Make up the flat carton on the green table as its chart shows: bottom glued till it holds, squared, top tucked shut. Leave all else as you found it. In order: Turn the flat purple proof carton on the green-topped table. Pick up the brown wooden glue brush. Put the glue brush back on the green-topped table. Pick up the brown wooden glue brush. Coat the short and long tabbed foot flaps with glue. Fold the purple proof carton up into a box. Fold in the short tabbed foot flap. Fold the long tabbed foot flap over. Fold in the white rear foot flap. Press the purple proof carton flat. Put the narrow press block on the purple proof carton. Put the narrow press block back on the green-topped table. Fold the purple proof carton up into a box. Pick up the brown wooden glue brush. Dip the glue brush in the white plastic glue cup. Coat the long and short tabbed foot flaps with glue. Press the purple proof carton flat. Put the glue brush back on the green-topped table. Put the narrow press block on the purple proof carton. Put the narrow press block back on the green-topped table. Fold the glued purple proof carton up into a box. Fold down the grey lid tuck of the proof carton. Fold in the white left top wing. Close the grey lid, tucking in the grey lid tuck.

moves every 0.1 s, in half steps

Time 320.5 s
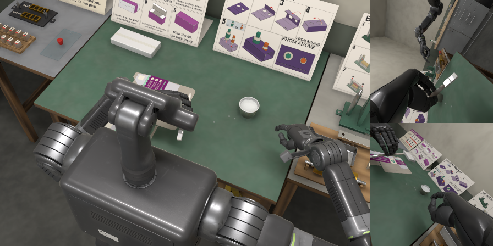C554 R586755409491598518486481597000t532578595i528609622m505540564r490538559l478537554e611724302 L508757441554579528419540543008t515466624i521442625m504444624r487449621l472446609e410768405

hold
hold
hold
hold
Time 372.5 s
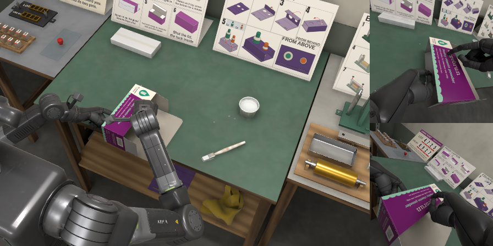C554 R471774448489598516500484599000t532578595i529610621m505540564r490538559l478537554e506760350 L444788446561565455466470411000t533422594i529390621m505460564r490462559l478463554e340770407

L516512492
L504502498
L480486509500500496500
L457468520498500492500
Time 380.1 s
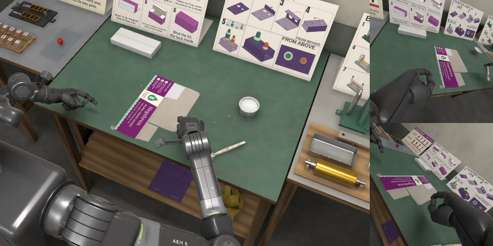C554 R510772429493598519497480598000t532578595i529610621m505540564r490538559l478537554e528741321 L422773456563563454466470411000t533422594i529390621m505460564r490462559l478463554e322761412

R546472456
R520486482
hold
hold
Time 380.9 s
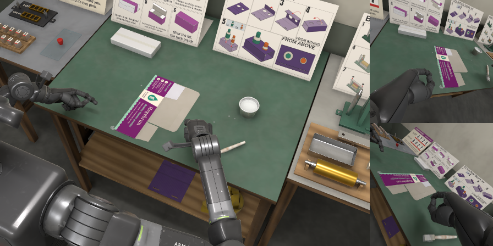C554 R514770425493598519497481598000t532578595i529610621m505540564r490538559l478537554e531734315 L422773456563563454466470411000t533422594i529390621m505460564r490462559l478463554e322761412

hold
hold
hold
Lt500502502
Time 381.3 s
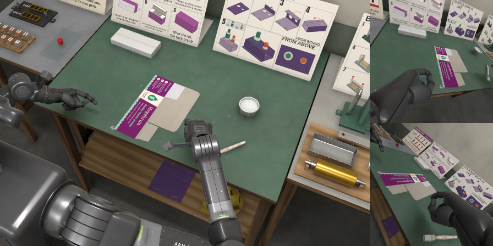C554 R514770425493598519497481598000t532578595i529610621m505540564r490538559l478537554e531734316 L422773456563563454466470411000t533422594i529390621m505460564r490462559l478463554e322761412

Lt499516515i498501501m500502512r500501502l500500501
Lt494544530i495502502m500490540r499501528l502505511
Lt487567529i494502502m499459557r498475557l500494540
Lt487566515i495504502m499436545r497440557l496460552
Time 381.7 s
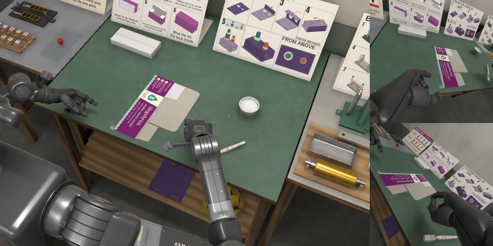C554 R514770425493598519497481598000t532578595i529610621m505540564r490538559l478537554e531734316 L422773456563563455466470411045t524475627i523392623m505438617r489454605l477466584e322761412

Lt489544501i497503501m499446520r498431531l493434535
Lt493527495l496446509
Lm500489499l496470493
Lr500495499l499488494
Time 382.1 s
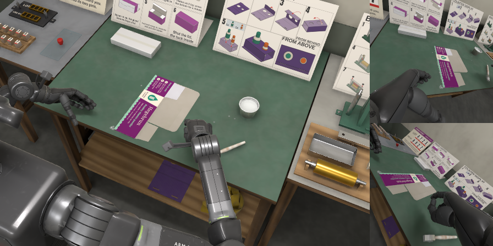C554 R514770425493598519497481598000t532578595i529610621m505540564r490538559l478537554e531734316 L422773456563563454466470411096t515511623i521394624m504395626r487395622l473400605e322761412

hold
Ll500498499 B502499500
Ll500499500 B511496500
B525492500
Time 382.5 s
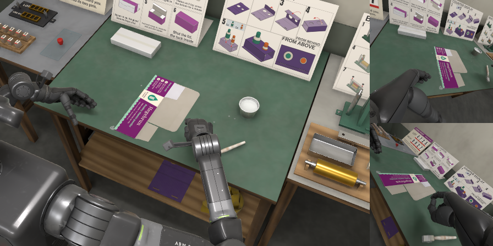C554 R515769426493598519497481598000t532578595i529610621m505540564r490538559l478537554e532734317 L423773457563563455465471411096t515512623i521394624m504393625r487394622l472396602e323761413

L505502506500500500500 B539487500
B550484499
B558481499
B561480499
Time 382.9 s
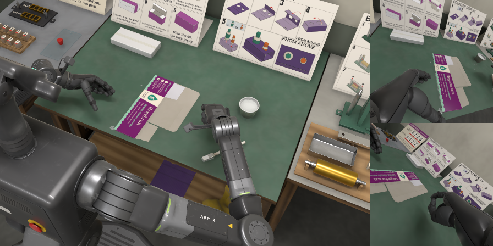C554 R531770443493598519497481598000t532578595i529610621m505540564r490538559l478537554e546735332 L440773474563563454465470411096t515512623i521394624m504393625r487394622l472396602e337761428

B558481500
B553483500
B544486500
B532490499
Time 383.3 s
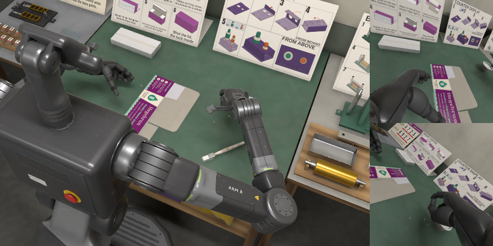C554 R547771459492598518497481598000t532578595i529610621m505540564r490538559l478537554e561734348 L455774490563563454465470411096t515512623i521394624m504393625r487394622l472396602e352761445

B519494500
hold
hold
hold
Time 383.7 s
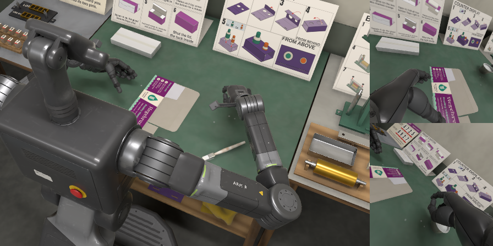C554 R548770460493598519497481598000t532578595i529610621m505540564r490538559l478537554e565734351 L456773491563563455465471411096t515512623i521394624m504393625r487394622l472396602e355761448

hold
hold
hold
hold
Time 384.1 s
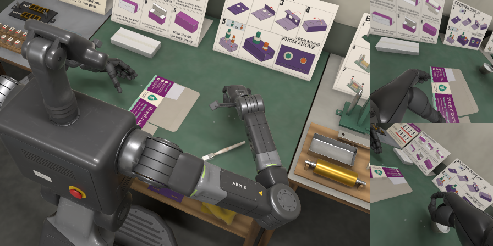C554 R548770461493598519497481598000t532578595i529610621m505540564r490538559l478537554e565734351 L457773492563563454465470411096t515512623i521394624m504393625r487394622l472396602e356761448

hold
hold
L499492527510504511500
L500486557517506523500
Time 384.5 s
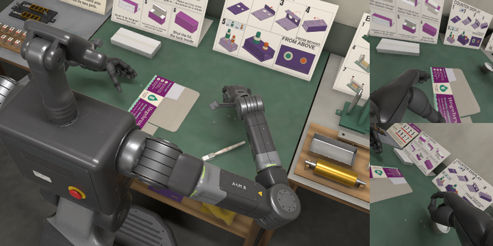C554 R548770461493598519497481598000t532578595i529610621m505540564r490538559l478537554e565734351 L456773494560567456465472410096t515512623i521394624m504393625r487394622l472396602e356760449

L502478579523508531500
L502482579523508531500
L503480576523510531500
L502482574523508531500
